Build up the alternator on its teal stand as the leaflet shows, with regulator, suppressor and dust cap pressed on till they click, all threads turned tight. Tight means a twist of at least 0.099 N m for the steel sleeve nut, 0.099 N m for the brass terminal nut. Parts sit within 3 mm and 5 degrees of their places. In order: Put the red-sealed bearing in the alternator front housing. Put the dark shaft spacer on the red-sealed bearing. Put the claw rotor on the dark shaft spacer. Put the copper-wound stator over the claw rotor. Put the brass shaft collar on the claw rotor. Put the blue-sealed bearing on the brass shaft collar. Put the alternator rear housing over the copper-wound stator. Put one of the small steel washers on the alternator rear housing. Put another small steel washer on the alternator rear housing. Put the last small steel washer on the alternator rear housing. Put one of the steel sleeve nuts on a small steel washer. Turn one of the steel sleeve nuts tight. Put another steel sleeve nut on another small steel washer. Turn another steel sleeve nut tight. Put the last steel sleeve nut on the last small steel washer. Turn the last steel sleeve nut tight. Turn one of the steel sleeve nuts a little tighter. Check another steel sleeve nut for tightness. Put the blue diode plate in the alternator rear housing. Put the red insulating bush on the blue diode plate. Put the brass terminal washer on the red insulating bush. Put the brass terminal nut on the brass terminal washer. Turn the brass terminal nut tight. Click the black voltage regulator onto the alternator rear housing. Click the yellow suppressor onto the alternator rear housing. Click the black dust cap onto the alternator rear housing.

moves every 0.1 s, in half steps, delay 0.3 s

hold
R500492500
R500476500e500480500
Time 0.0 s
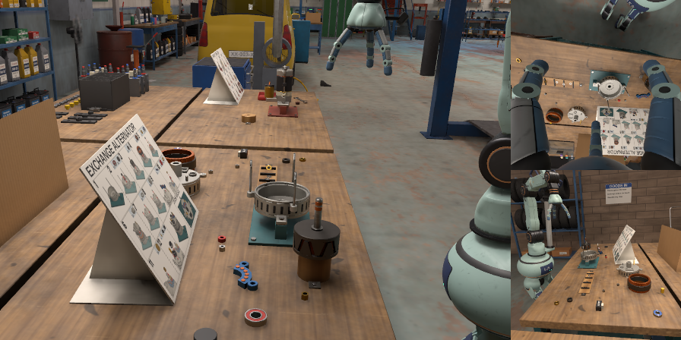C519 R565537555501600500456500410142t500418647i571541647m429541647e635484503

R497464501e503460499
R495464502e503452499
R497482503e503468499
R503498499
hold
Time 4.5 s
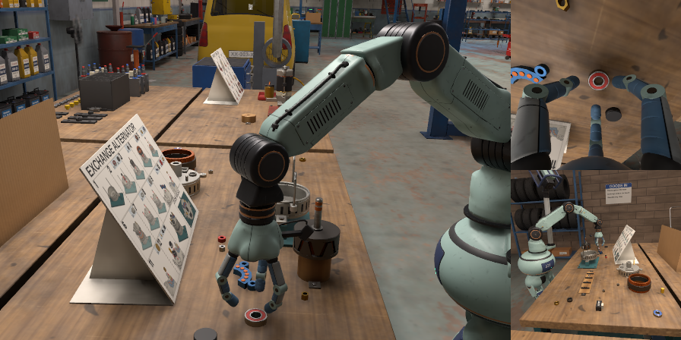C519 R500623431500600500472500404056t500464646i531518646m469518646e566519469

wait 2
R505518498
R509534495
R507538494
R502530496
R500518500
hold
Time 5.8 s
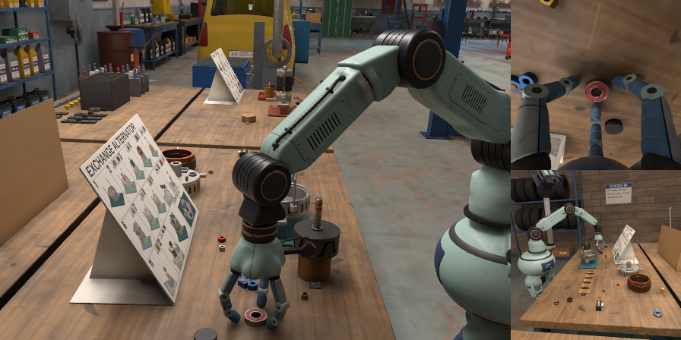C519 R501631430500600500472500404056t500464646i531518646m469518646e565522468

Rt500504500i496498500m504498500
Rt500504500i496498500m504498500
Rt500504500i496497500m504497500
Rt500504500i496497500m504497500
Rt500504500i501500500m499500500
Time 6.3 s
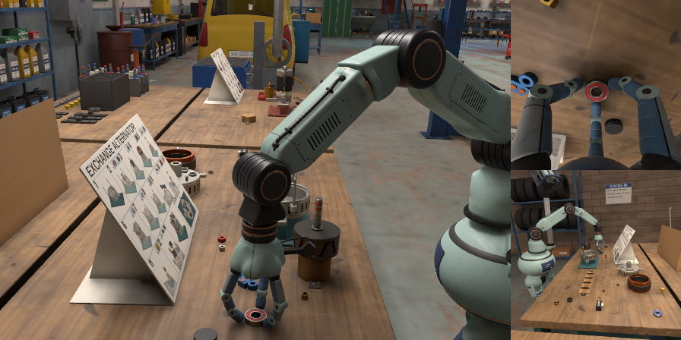C519 R501631430500600500472500404042t500471646i525515646m475515646e565522468

Rt500501500i497499499m503499499
Rt500504498i492496497m507496497
Rt500505497i490494496m510494496
Rm509495497
Ri492496497
hold
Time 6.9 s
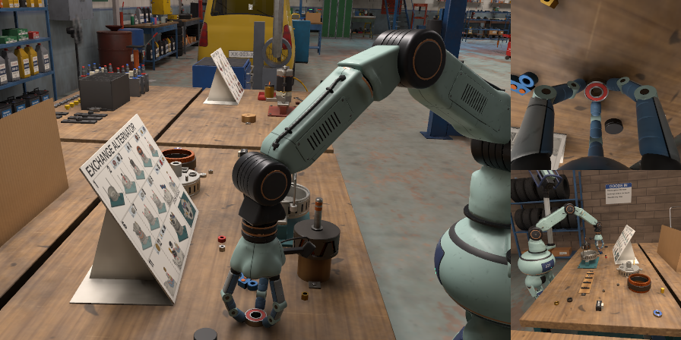C519 R501631430500600500472500404037t500474647i523513647m477513647e565522468

hold
R501480507
R500462520
R497456547
R494462574
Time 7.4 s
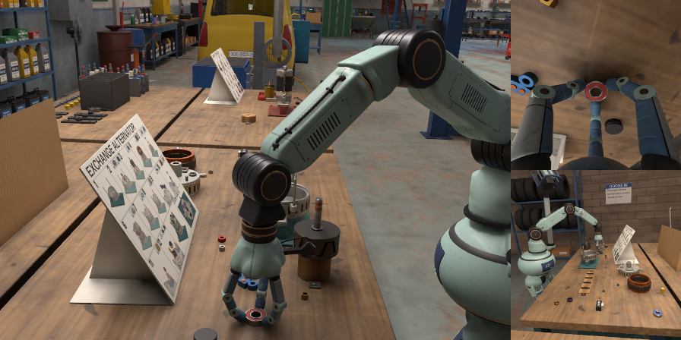C519 R501631430500600500472500404036t500474646i523513646m478512646e565522468

R492464595
R491464603
R492464605
R492462605
R492462605
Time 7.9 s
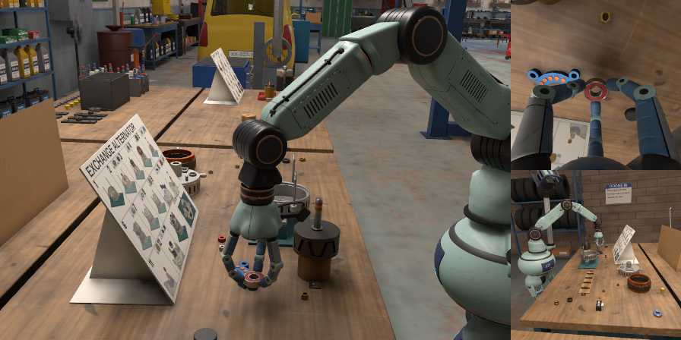C519 R499620448500600500472500404036t500474646i523513646m478512646e568513477

R492464605
R493464603
R495464604
R498462606
R505462605
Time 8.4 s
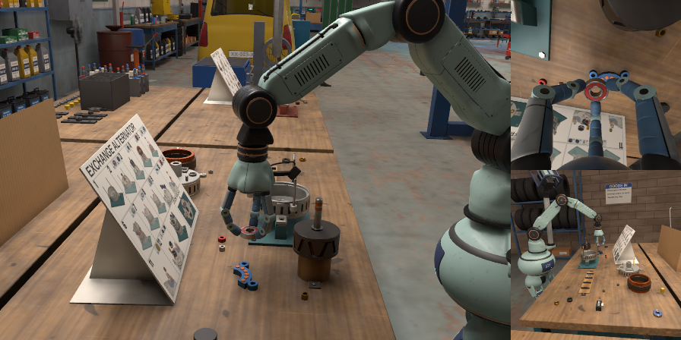C519 R497610476500600499472499404036t500474646i523513646m478512646e571504492

R517464603
R530464598
R545464593
R557464590
R562466583t500505499i491497497m509497497
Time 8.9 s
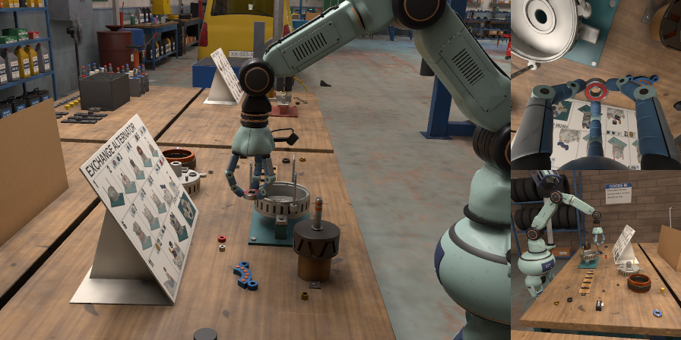C519 R499600504500600499472499404036t500474646i523513646m478512646e577499505

R559474575501500498500
R548500560
R534528543
R517558522
R504576506
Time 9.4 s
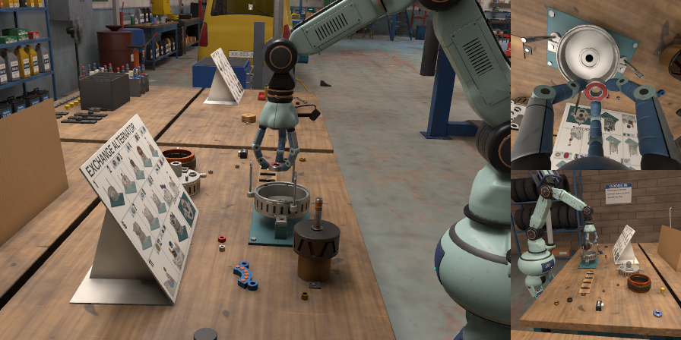C519 R514592527500600499472499404036t500474646i523513646m478513646e590490513

R500570500
R498546499
R500524500
hold
hold
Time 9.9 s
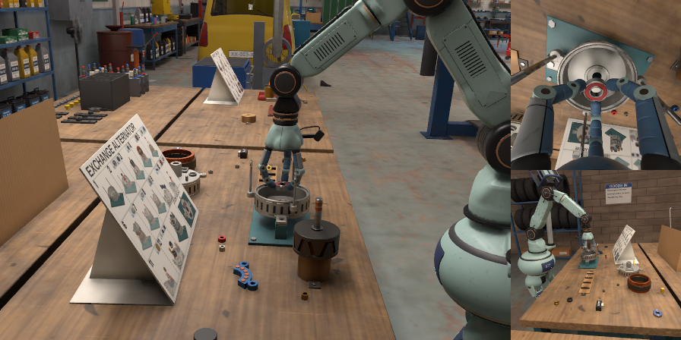C519 R517607531501600499472500404036t500475646i523513646m478513646e587492516

hold
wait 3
R499510497496500498500
R500522496493500497500
R499526497
R500524500
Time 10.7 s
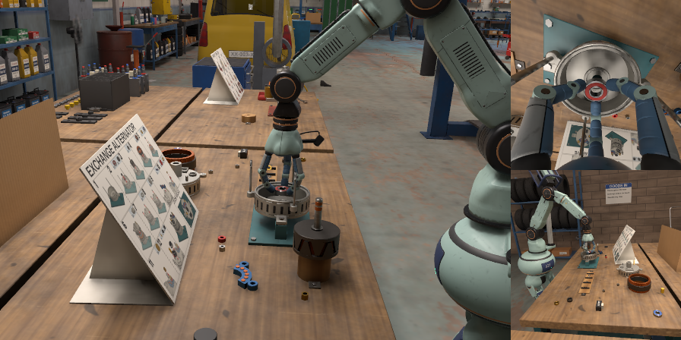C519 R517609531501600499472499404036t500475646i523513646m478513646e585493517

R501522498
R501518498
R500510500
hold
hold
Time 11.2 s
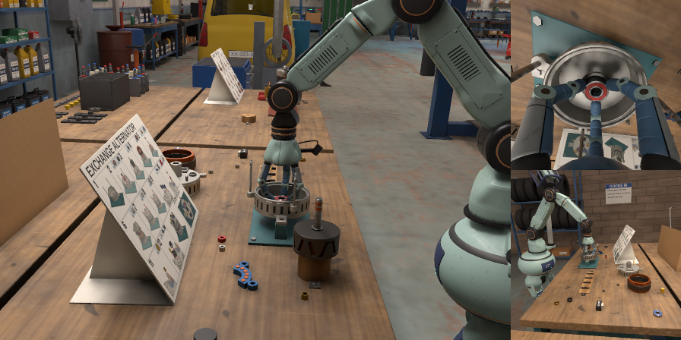C519 R517616530502600496472497404036t500475646i523513646m478513646e581496518

R498502499501500498500t500504499i493497498m506497498
Rt500501499i498499499m502499499
Rt500499500i501501500m499501500
Rt500497500i503502500m497502500
Rt500496500i504503500m495503500
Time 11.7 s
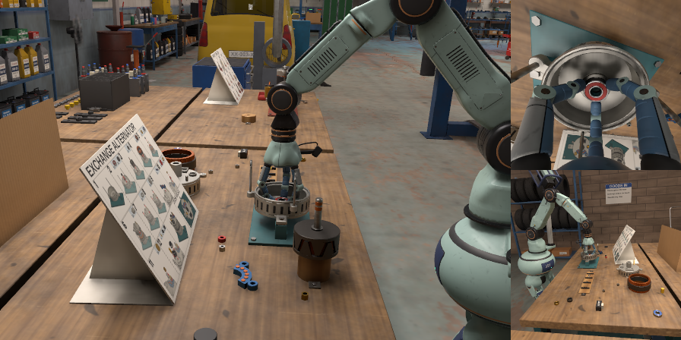C519 R517617530503600497472497404036t500474647i523513646m478513646e581497518

Rt500495500i504503500m495503500
Rt500497500
Ri501501500
hold
hold
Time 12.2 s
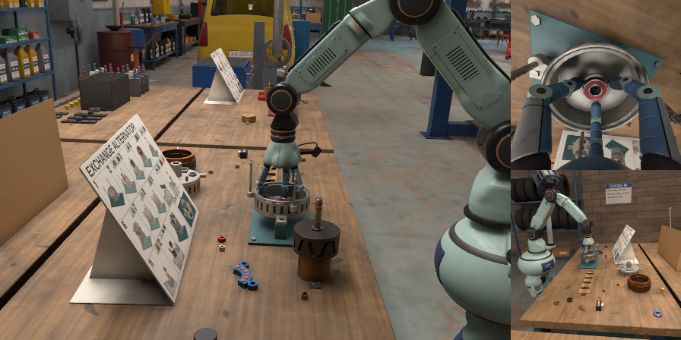C519 R517617530503600497472497404047t500468647i527516647m473516646e580497518

R500478500
R500454500
R502430501
R503414499
R504410500
R512420498
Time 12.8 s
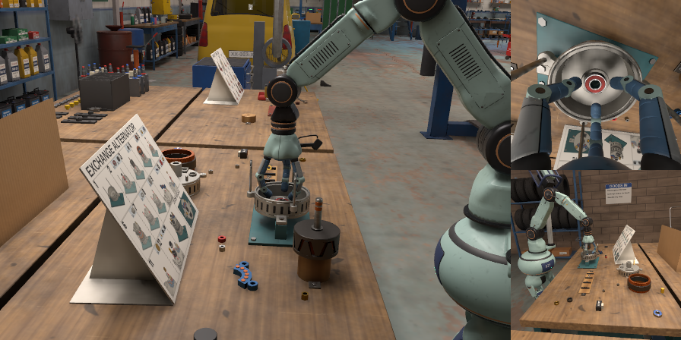C519 R517610530503600497472498404049t500468647i528516647m472516646e583495517

R537454496
R561490494
R582518496
R592534503
R589542525
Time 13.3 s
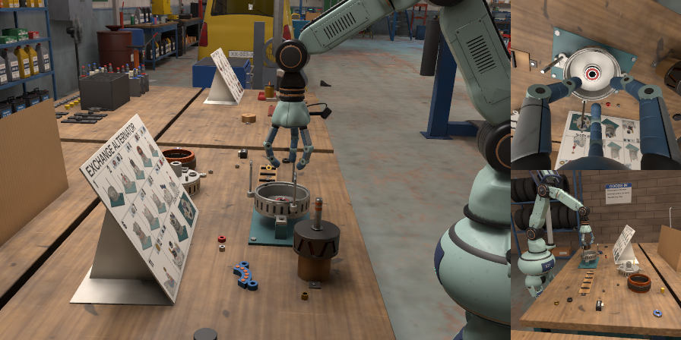C519 R523592530502600497472498404049t500468647i528516647m472516646e595487515

R579546549
R561544570
R550544582
R543544588
R541544587
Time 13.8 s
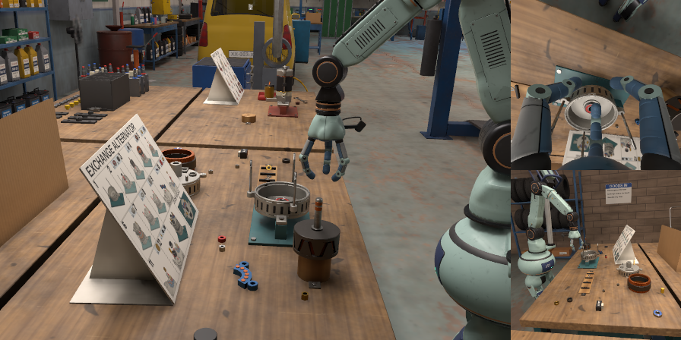C519 R545602536502600496472497404049t500468647i528516647m472516646e606482515

R539542582
R534536573
R528528558
R518518538
R509510519
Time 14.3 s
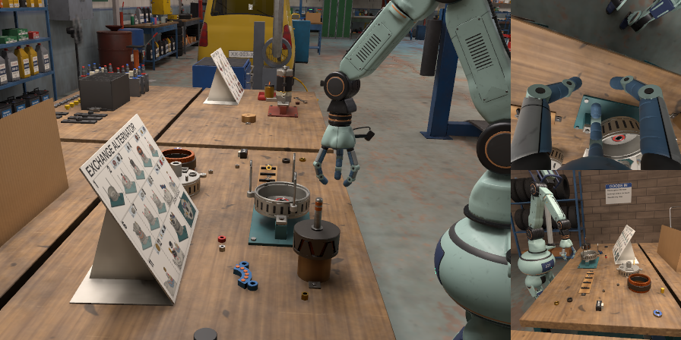C519 R557613559502600496472496404049t500468647i528516647m472516646e603485525

hold
hold
hold
B501499501
B502496503
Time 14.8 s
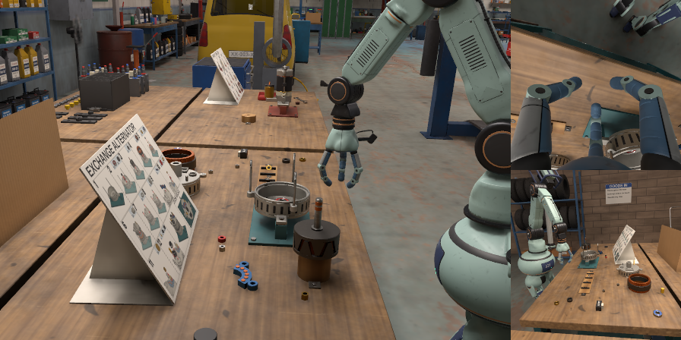C519 R560617566502600496472497404049t500468647i528516647m472516646e602488531

B505493505
B508489508
B511484511
B513480514
B515477516
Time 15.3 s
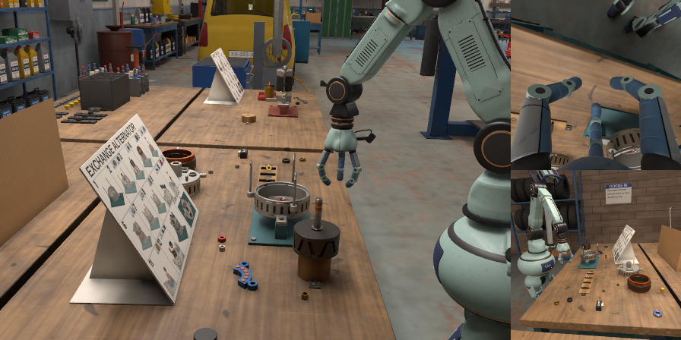C519 R559617567502600497473497404049t500468647i528516647m472516646e601488532

B518475518
B520472521
B522470523
B523467524
B524465525
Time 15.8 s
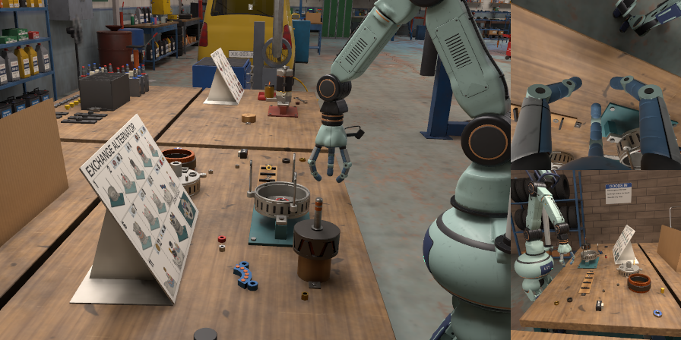C519 R553617577503600497479497402049t500468647i528516647m472516646e598488543

B525464526
B526463527
B527462528
B527462528
B527462528
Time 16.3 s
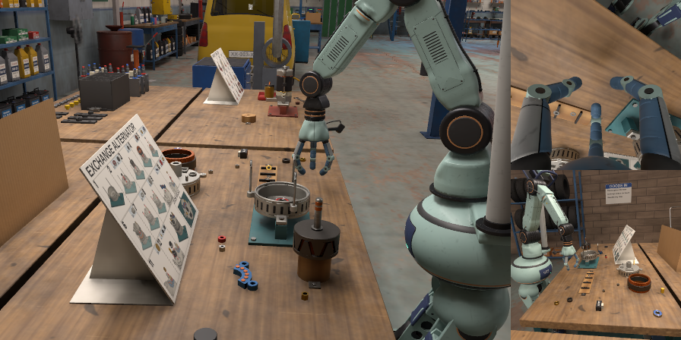C519 R543617591503600497488497401049t500468647i528516647m472516646e590488561

B526463527
B525464526
B524466525
B523467524
B521470522
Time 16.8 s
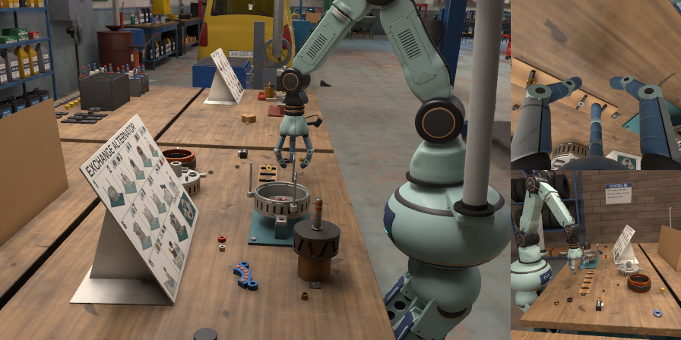C519 R529617606503600497499497400049t500468647i528516647m472516646e580488581

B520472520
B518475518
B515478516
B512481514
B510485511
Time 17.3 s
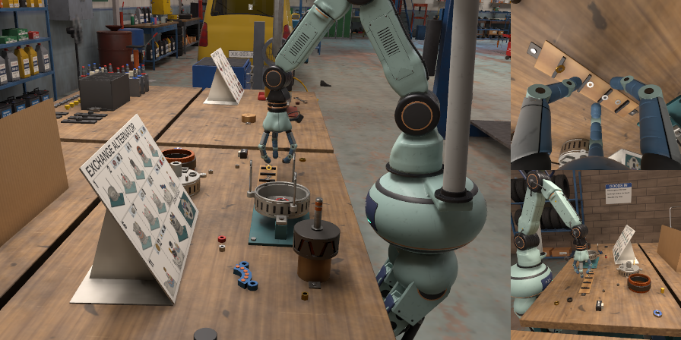C519 R517617616504600497507497400049t500468647i528516647m472516646e569488596

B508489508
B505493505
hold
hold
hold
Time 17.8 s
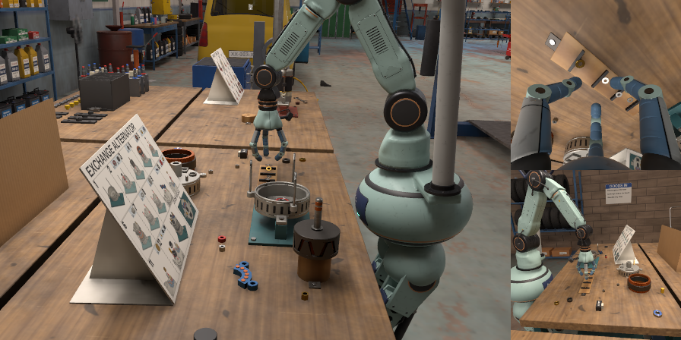C519 R511617621504600498511497401049t500468647i528516647m472516646e563488605

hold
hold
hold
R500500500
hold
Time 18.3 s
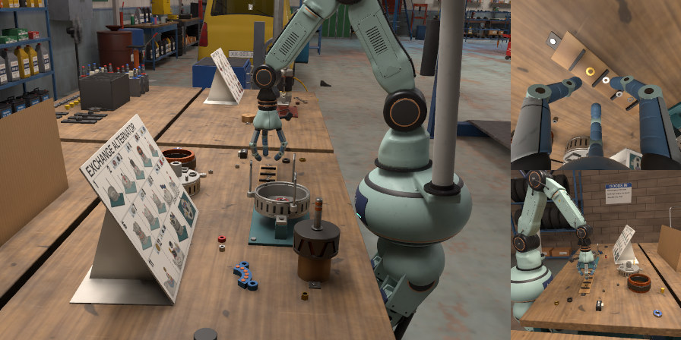C519 R511617621504600498512497401049t500468647i528516647m472516646e563488605

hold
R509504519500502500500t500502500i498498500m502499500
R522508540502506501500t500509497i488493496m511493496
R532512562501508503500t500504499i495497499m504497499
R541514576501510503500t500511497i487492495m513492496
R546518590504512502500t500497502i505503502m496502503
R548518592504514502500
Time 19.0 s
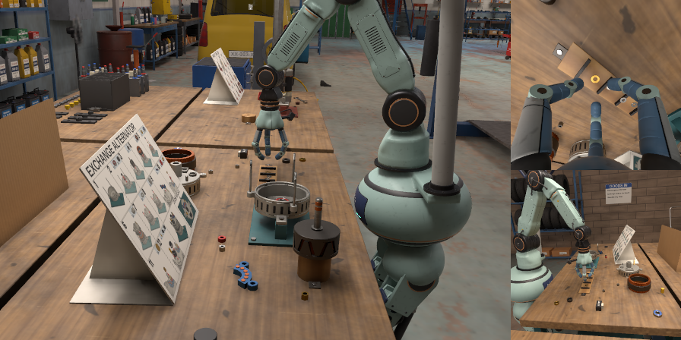C519 R514618627503600498509498400036t500473645i522513645m478513644e563488607

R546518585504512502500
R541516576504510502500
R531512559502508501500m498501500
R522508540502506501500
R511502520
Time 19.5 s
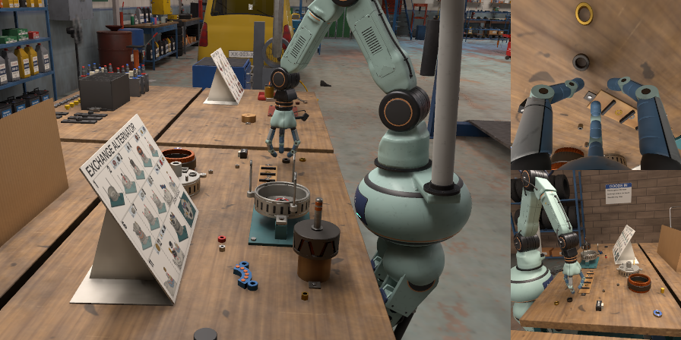C519 R526623650500600499498499400041t500471647i525514646m476514647e566489617

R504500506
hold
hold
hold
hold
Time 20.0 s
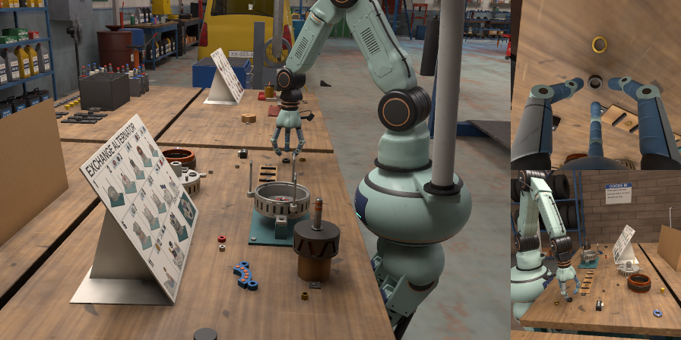C519 R530624658500600500494500400043t500471647i526515646m474515647e567490622

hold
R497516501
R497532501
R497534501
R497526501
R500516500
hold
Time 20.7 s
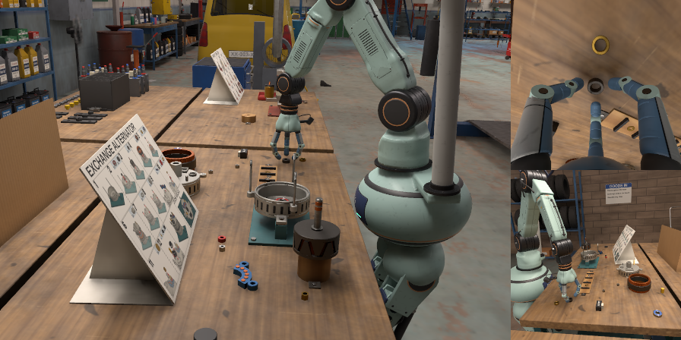C519 R530628658500600500494500400043t500471647i526515646m474515647e564492624

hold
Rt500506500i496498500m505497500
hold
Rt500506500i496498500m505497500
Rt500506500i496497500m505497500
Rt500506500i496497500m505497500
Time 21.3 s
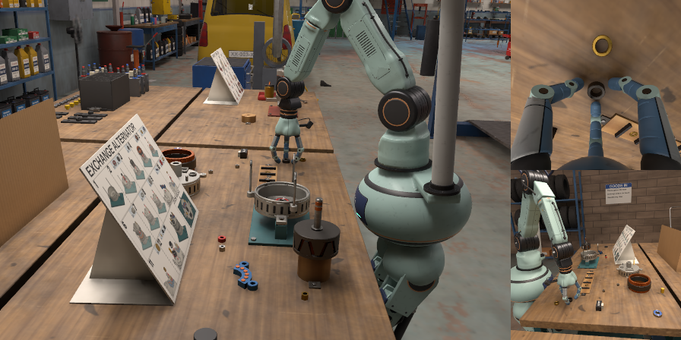C519 R530631658500600500494500400041t500472647i525515646m475514647e562494626

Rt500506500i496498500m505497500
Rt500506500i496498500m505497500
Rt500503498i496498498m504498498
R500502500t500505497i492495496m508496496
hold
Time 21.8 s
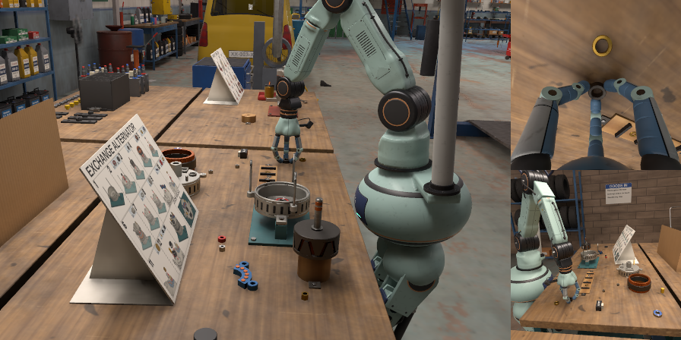C519 R530631658500600500494500400026t500481647i520511647m482510647e562493626

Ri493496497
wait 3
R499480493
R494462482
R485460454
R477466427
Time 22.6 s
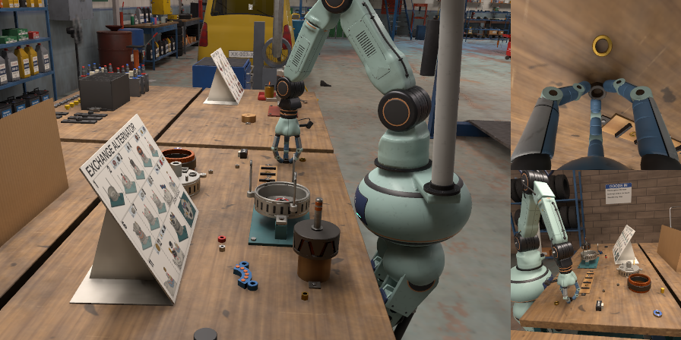C519 R530631658500600500494500400024t500482647i519511646m483510647e562494626

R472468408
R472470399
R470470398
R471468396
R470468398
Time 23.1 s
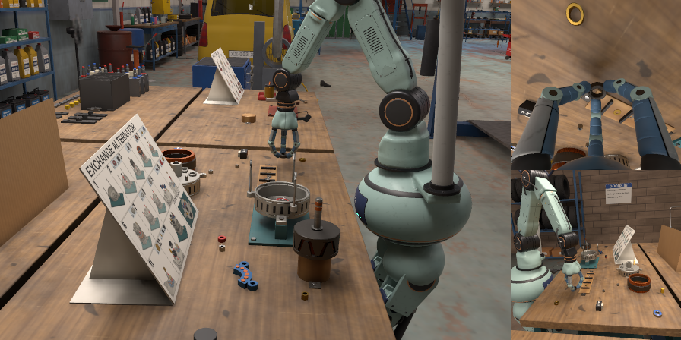C519 R525621643500600501494501400024t500482647i519511646m483510647e567487614

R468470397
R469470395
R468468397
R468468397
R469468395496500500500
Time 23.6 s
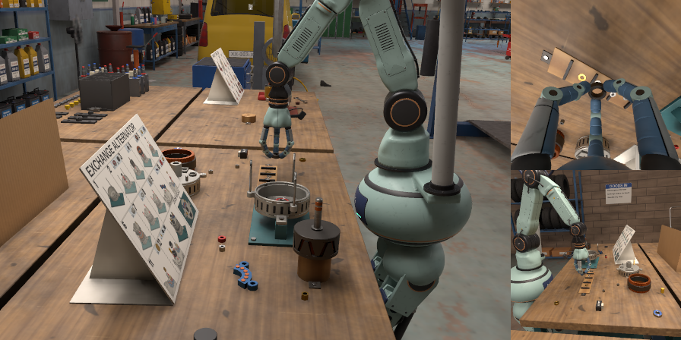C519 R517613616500600501494501400024t500482647i519511646m483510647e571483601

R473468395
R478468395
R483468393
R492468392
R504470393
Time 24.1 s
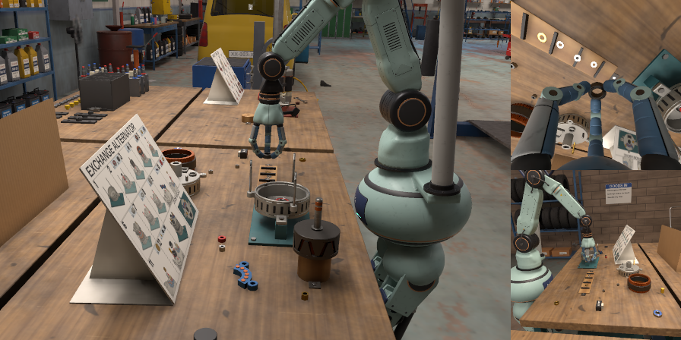C519 R509605588500600501494501400023t500482647i519511646m483510647e573482592

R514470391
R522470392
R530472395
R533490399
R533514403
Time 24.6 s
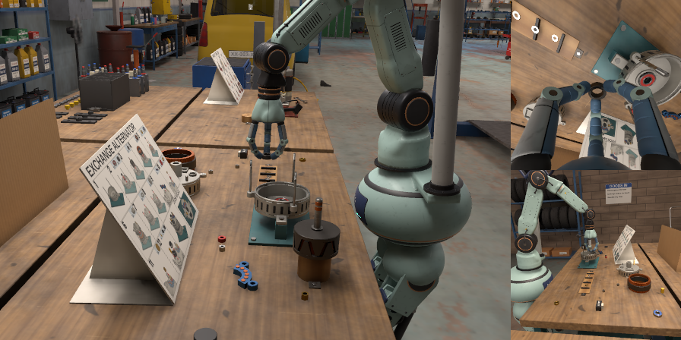C519 R508596559500600501494501400023t500482647i519511646m483510647e575482585

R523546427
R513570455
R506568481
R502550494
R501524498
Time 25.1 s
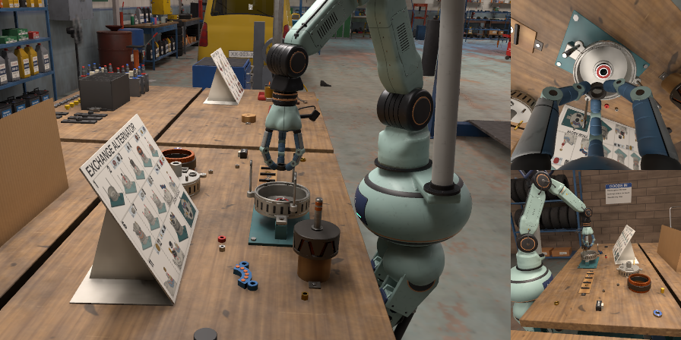C519 R516597533499600501494501400023t500482647i519511646m483510647e574484576

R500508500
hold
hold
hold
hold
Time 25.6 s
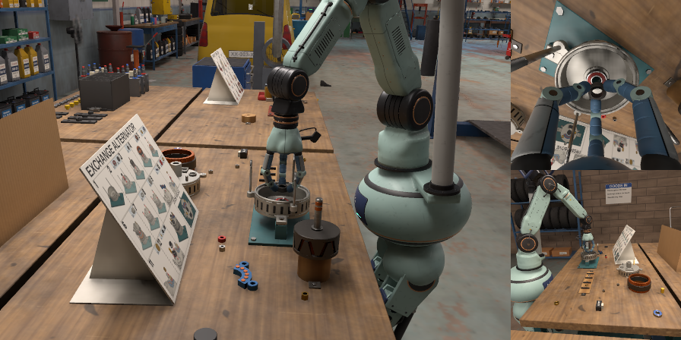C519 R517608531500600500494500400023t500482647i519511646m483510647e568487572

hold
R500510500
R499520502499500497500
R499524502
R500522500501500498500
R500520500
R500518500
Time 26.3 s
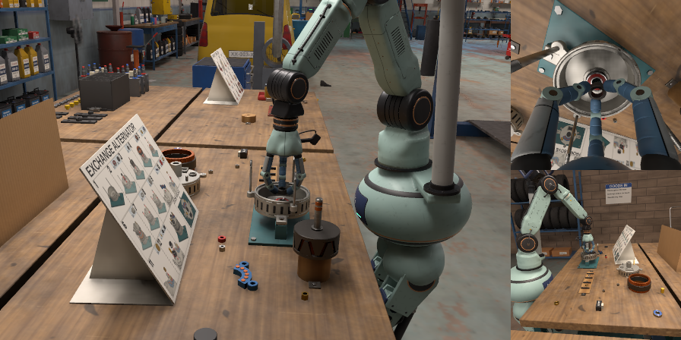C519 R517610531501600500494500400023t500482647i519511646m483510647e567488571

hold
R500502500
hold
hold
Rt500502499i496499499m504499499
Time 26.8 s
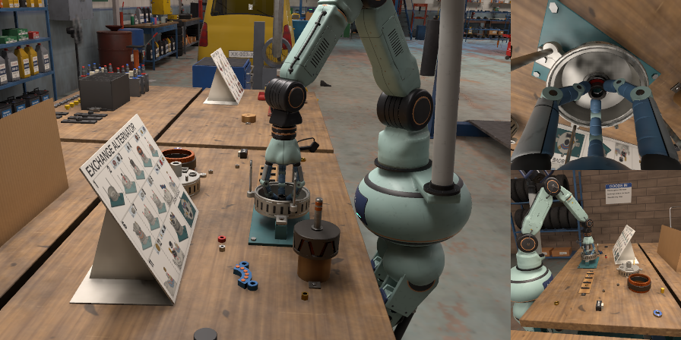C519 R517615531501600500494500400023t500482647i519511646m483510646e565490569

Rt500501500i499500500m501500500
Rt500498500i502501500m498501500
Rt500496500i504502500m496502500
Rt500491500i506503500m493504500
Ri505503500m492505501
Rt500496500i501501500m496502500
Rm499501500
Rm501500500
hold
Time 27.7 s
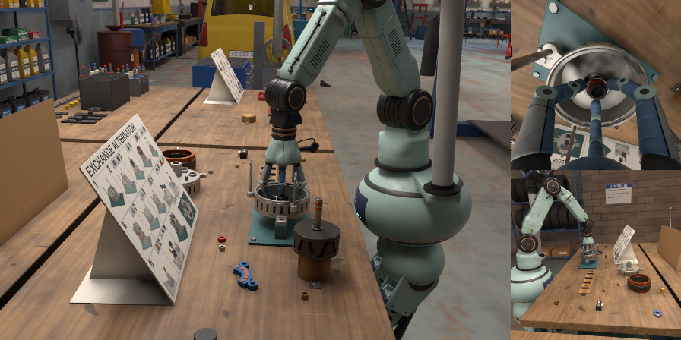C519 R517615531501600500494500400038t500474647i525514647m477513646e564490569

Ri499500500
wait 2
R500480500t500488500i510506500m490505500
R501454498t500477500i520512500m480511500
R504430491t500468500i528516500m472516500
R505414483t500477499
R508406466
R512410451
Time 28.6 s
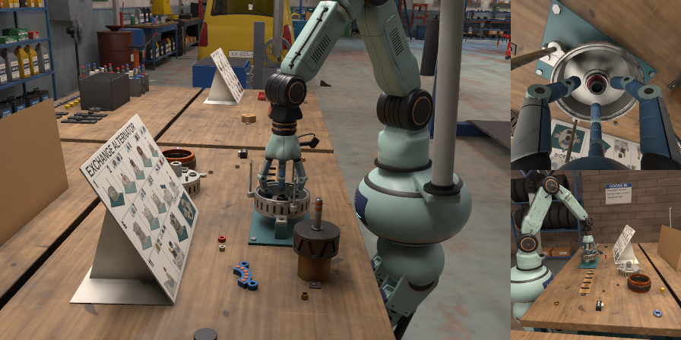C519 R517610531501600500494500400059t500461647i532519647m468518647e567488571

R514416436500500500500
R516422426
R519428421
R519432419
R518432416
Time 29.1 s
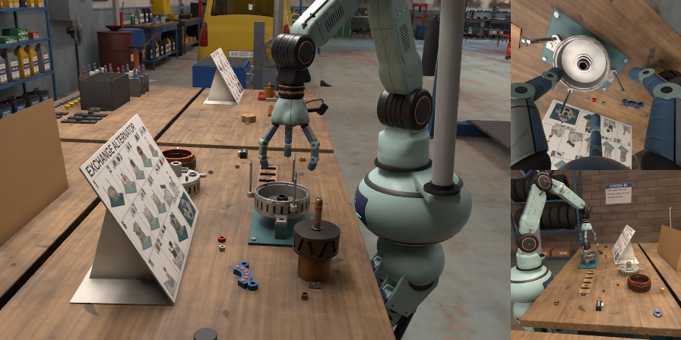C519 R520587520501600500494500400107t500438646i553531647m447530647e576483573

R518434418
R518436416
R519438415
R520452408
R521476405
